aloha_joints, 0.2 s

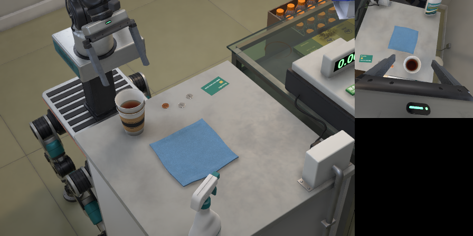R joints 8 -16 -8 125 11 43 -25, 420 -77 1144, 50 3 -86, 5 -100 0, 127. Torso joints 174. Camera 1554 -587 2189, -60 36 -71, 56 83 -5
[0.145, -0.287, -0.133, 2.186, 0.189, 0.747, -0.441, 0.99, 0.174]

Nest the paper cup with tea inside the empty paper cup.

done
